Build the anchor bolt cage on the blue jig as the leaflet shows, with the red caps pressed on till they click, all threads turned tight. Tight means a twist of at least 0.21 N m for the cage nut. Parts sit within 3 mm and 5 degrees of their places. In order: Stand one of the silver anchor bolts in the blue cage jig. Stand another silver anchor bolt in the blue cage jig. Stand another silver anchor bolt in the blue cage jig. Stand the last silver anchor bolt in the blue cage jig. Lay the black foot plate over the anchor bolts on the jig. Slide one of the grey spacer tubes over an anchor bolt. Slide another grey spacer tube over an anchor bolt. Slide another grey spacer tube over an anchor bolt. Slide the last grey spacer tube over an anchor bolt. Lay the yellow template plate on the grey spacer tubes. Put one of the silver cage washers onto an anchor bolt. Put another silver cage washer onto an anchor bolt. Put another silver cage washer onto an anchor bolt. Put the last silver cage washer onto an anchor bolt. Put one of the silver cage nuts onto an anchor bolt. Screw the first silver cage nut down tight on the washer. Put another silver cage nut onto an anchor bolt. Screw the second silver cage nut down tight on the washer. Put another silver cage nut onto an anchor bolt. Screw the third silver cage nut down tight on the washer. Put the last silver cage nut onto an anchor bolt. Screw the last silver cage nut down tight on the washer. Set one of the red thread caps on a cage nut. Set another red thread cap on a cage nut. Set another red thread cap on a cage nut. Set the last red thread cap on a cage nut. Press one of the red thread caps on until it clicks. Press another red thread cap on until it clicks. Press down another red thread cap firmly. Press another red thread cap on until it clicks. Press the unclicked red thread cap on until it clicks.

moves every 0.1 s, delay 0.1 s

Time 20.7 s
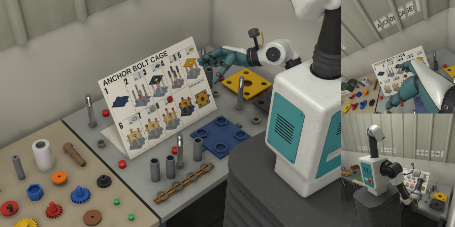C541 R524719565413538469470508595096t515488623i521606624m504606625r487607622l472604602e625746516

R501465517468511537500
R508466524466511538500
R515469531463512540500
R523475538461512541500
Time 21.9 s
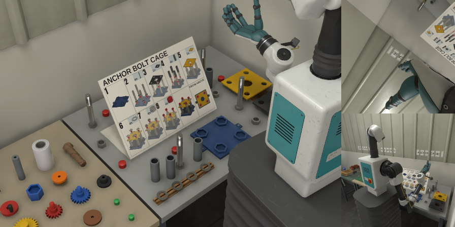C541 R559687606477415548442552563096t515488623i521606624m504606625r487607622l472604602e621749509

R552516525475515542500
R547527521474515541500
R540537516474514539500
R531544510473513536500
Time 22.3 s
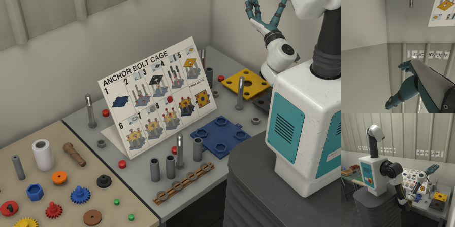C541 R583696619536444574428535561096t515488623i521606624m504606625r487607622l472604602e614749507

R524550505472513535500
R516553499472512533500
R507554493472511531500
R499552490473510530500
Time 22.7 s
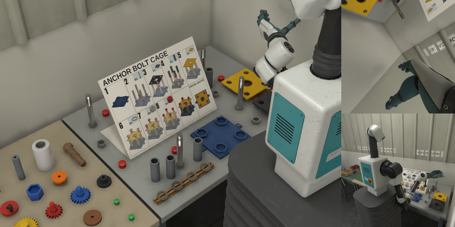C541 R593715621561489578425525562096t515488623i521606624m504606625r487607622l472604602e609749507

R490546490474509533500
R482535493476510536500
R475522497479510537500
R471510500481510536500
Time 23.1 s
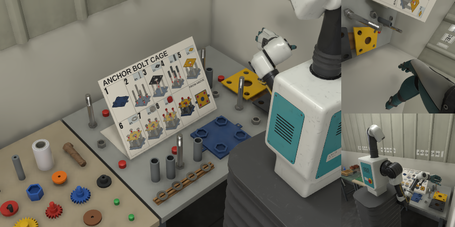C541 R589738617561549562425512565096t515488623i521606624m504606625r487607622l472604602e602748511

R470503500483510533500
R471499499484509529500
R471496497484508526500
R473493496485508524500
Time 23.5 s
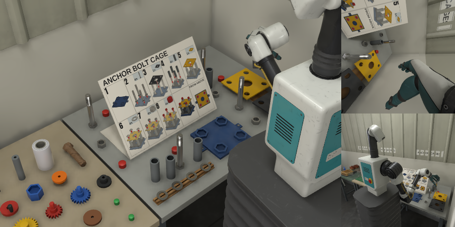C541 R577741616540583540432497573096t515488623i521606624m504606625r487607622l472604602e598743521

R475491494486507521500
R477491494486506518500
R479490493487505515500
R482490493488505513500
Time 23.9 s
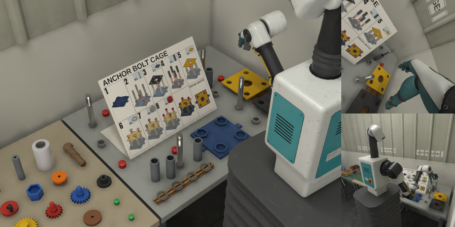C541 R567739614518596519440495580096t515488623i521606624m504606625r487607622l472604602e595739528

R484490493490504511500
R487490494492503509500
R489491495493503507500
R492492495494502505500
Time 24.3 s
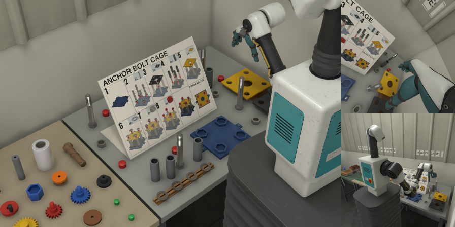C541 R561737612506600507444498583096t515488623i521606624m504606625r487607622l472604602e594737531

R494494496496502504500
R496495497497501503500
hold
hold
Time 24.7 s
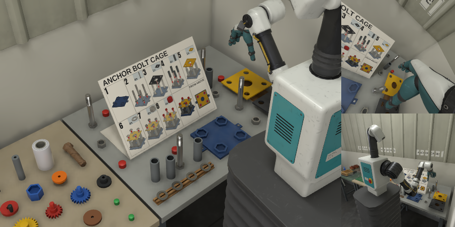C541 R558735610500600500447500585096t515488623i521606624m504606625r487607622l472604602e593736532

hold
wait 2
R499498497
R499497497
hold
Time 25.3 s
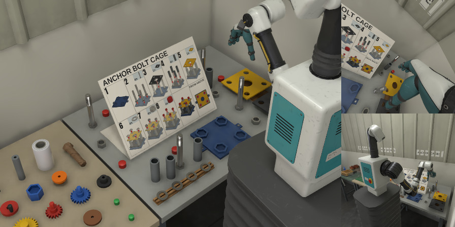C541 R558735610500600500447500585096t515488623i521606624m504606625r487607622l472604602e593736533

hold
R500498498
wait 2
Rr500498500
Ri501500500m501500500r500475500l501490505
Ri502500500m502500500r501445484l504460505
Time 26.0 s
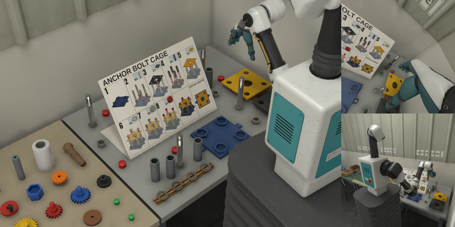C541 R558734610500600500447500585096t515488623i521606624m504606625r487606622l472604602e593736533

Ri502500500r502442458l507438483
Rr502464448l506450456
Rr501489464l503478457
Rl500499478
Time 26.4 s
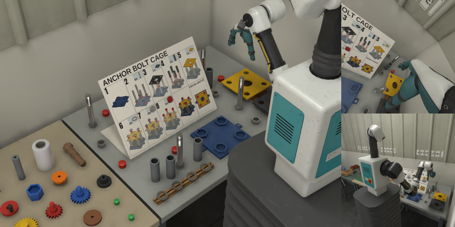C541 R558734610500600500447500585096t515488623i523606624m506606625r489540574l479538575e593736533

Rr500501496l500501494
R500500499t500506501i500491501m500493500r500500498l500501496
R500506499501497500500t500512501i500485501m500488500
R502514500502494500500t500513501i501487500m500488500
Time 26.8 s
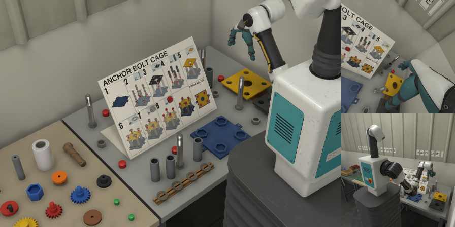C541 R558735610500600500447500585094t515492624i523599625m506602625r490540566l478539561e594736532

R503524501502490501500t500513500i501489500m500488500
R504531501502488502500t500513500i500488500m500488500
R505536502503486503500t500513500i500488500m500488500
R505538502503486503500t500512500i500490500m500488500
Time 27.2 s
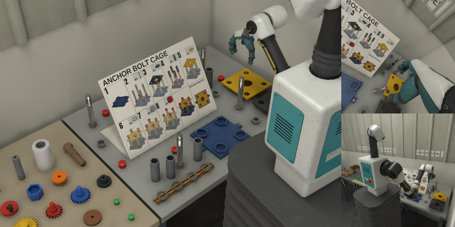C541 R559743611499600502437498578064t515507624i524585625m506588625r490540566l478539560e601739531

R505536502503486502500t500503500i500495500m500495500
R504530501503488502500t500502500i500497500m500495500
R503522501502491502500t500503500
R502515500501494502500t500499500m501500500
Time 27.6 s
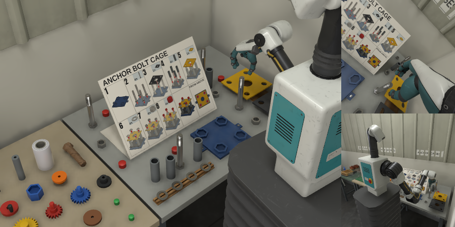C541 R561757612495600505424493565046t515516624i524575625m506577625r490540566l478539560e611742528

R501507500t500508499i499496499m500496499r500501499l501500499
R500502499t500501500i500499500m500499500r500501500l501500500
R499499499t500509499i500496500m500495499r500500499l501500499
Rt500499500i500502500m500501500r500500501l500499500
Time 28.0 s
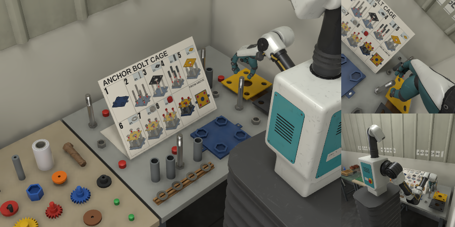C541 R562762612493600505421491561037t515521624i523572625m506574625r490540565l479539560e614742528

Ri500502500
hold
hold
R499502499l500501500
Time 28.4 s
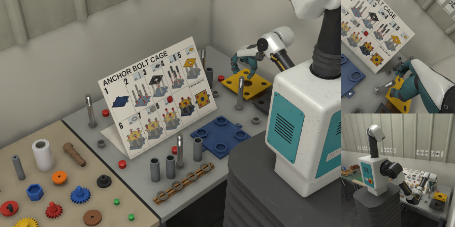C541 R562762612493600505421491561039t515520624i524574625m506575625r490540566l478538560e614742527

R499510498
R499518498
R499524498l501500500
R500525499
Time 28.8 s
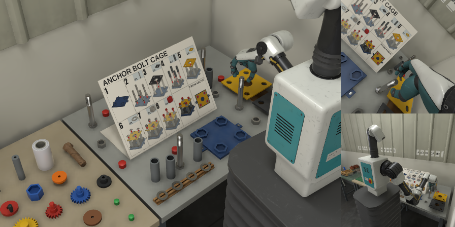C541 R561767612493600505421491561039t515520624i524574625m506575625r490540566l478539560e614742526

R500524499
R500518499501500500500
R499513498
R500507498
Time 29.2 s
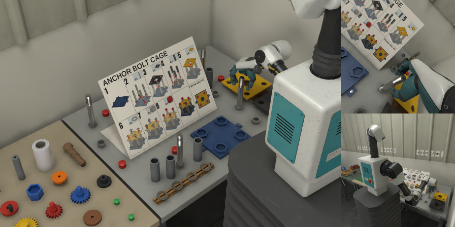C541 R561776613493600506421491561039t515520624i524574625m506575625r490540566l479539560e614744524

R500503499
hold
hold
hold
Rt501508500i497491500m498491500
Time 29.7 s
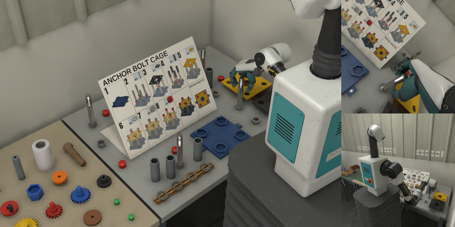C541 R562778613493600506421491561039t515520624i524574625m506575625r490540566l479539560e614744523

Rt502519500i498492501m497491502
Rt502519500i499492501m498491502
Ri500492500m500490500
Rt501511498i499493499m501491498
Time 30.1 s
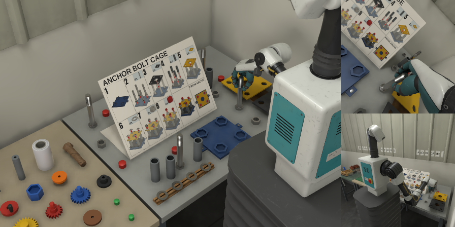C541 R562777612493600506421491561013t517536625i522565627m503564627r490540566l479539560e614744523

Rt501515496i499488497m501489497
R499499499t500521493i499488497m501487495
Rt500525490i499489497m501487495
Rt499527489
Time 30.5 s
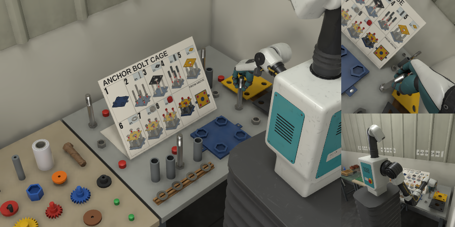C541 R562777613493600506421491561011t518536625i521563627m504560627r490540566l479539560e614744523

Rt498529488
Rt497531487
hold
hold
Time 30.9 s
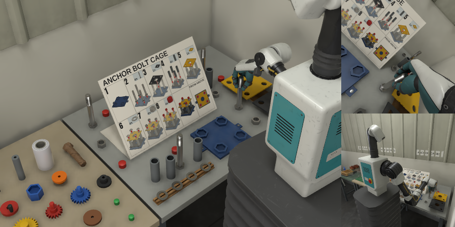C541 R562777612493600506421491561010t517538625i521565627m504562627r490540566l479539560e614744523

R499491498500499500500
R499482498500497500500
R496471495501493500500
R493466490502488501500
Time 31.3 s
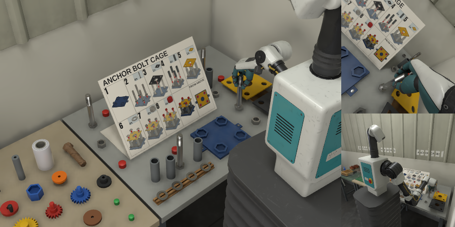C541 R561773612493600506419491558010t516539625i521565627m504563628r490540566l479539560e614743525

R485467480502484502500
R478473471502482502500
R472483464502481502500
R471492462502482502500
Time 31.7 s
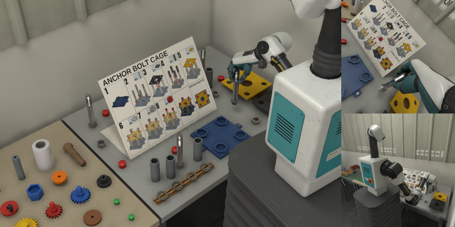C541 R554763602489599507408488538010t516539625i521565627m504563628r490540566l479539560e612744523

R473497465501483502500
R478500470501486502500
R484502479501489502500
R490503485500493501500
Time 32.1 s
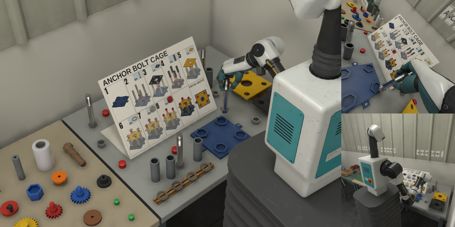C541 R545764591486599506403485519010t516539625i521565627m504563628r490540566l479539560e606746518

R494502492500496501500
hold
R499498498
hold
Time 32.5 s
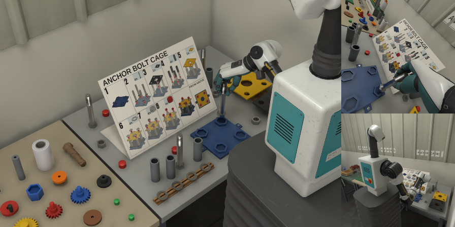C541 R543765589485599505403484516010t516539625i521565627m504563628r490540566l479539560e606746517

hold
R499498498500498500500
R499499498500495499500
R499504498501494499500
R499508499501494499500
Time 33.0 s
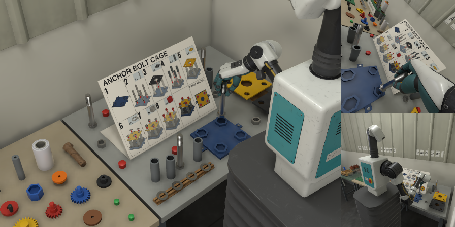C541 R543766589485599505402485513010t516539625i521565627m504563628r490540566l479539560e605746518

R499511498500496499500
R500509499500498499500
R500505498
R500501498
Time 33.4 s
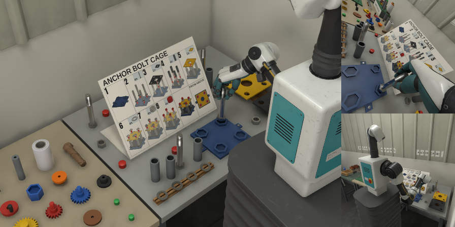C541 R543771589487599504401486507010t516539625i521565627m504563628r490540566l479539560e605746518

hold
hold
R500497499501498500500
R500498499501496500500
